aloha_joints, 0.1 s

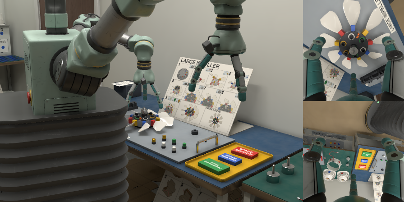R joints -17 133 25 111 -79 94 95, 389 -347 343, 0 0 -100, 0 100 0, 142, tips 0 -82 147, 71 41 147, -71 41 147. L joints 111 62 -122 117 -113 88 -147, 419 341 117, 0 0 -100, -99 -14 0, 142, tips 0 83 147, 70 -41 147, -71 -41 147. Torso joints 354. Base. Camera -135 -1200 584, 34 90 -27, 93 -36 0
[1.939, 1.091, -2.138, 2.035, -1.974, 1.527, -2.561, 1.00, 0.000, 0.083, 0.147, 0.070, -0.041, 0.147, -0.071, -0.041, 0.147, -0.289, 2.315, 0.434, 1.936, -1.377, 1.638, 1.649, 1.00, 0.000, -0.082, 0.147, 0.071, 0.041, 0.147, -0.071, 0.041, 0.147, 0.354, 0.000, 0.000, 0.000]

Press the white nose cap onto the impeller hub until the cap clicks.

[1.939, 1.107, -2.138, 2.019, -1.974, 1.535, -2.535, 0.89, 0.000, 0.070, 0.147, 0.060, -0.035, 0.147, -0.061, -0.035, 0.147, -0.289, 2.315, 0.434, 1.936, -1.377, 1.638, 1.650, 1.00, 0.000, -0.082, 0.147, 0.071, 0.041, 0.147, -0.071, 0.041, 0.147, 0.354, 0.000, 0.000, 0.000]
